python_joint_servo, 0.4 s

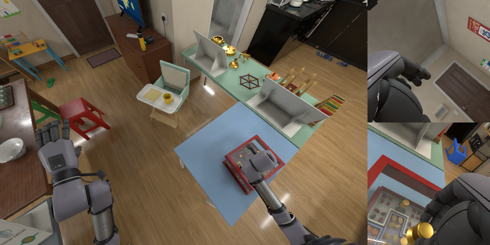R joints -26 27 121 -14 -96 94, 277 -474 134, 1 -3 -100, 13 -99 3, 19, tips 15 29 124, 22 64 125, 5 62 125, -12 42 56, -28 40 51. L joints -8 12 137 -27 -37 19, 482 344 449, 82 33 -46, -51 6 -86, 96, tips 15 12 123, 26 -105 124, 5 -106 125, -16 -106 122, -40 -102 103. Torso joints 548. Base. Camera 223 -15 863, 47 -11 -88, -23 -97 0
right.servo_j([-0.452, 0.474, 2.115, -0.250, -1.668, 1.635])
right.gripper.move(0.019)
right.move_thumb(0.015, 0.029, 0.124)
right.move_index(0.022, 0.064, 0.125)
right.move_middle(0.005, 0.062, 0.125)
right.move_ring(-0.012, 0.042, 0.056)
right.move_little(-0.028, 0.040, 0.051)
left.servo_j([-0.136, 0.202, 2.392, -0.475, -0.639, 0.335])
left.gripper.move(0.096)
left.move_thumb(0.015, 0.012, 0.123)
left.move_index(0.026, -0.105, 0.124)
left.move_middle(0.005, -0.106, 0.125)
left.move_ring(-0.016, -0.106, 0.122)
left.move_little(-0.040, -0.102, 0.103)
torso.move(0.548)
base.move(0.000, 0.000, 0.000)

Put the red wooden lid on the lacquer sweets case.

right.servo_j([-0.520, 0.445, 2.115, -0.285, -1.626, 1.666])
right.gripper.move(0.004)
right.move_thumb(0.017, 0.049, 0.118)
right.move_index(0.021, 0.054, 0.122)
right.move_middle(0.005, 0.051, 0.121)
right.move_little(-0.027, 0.040, 0.051)
left.servo_j([-0.134, 0.196, 2.391, -0.475, -0.638, 0.330])
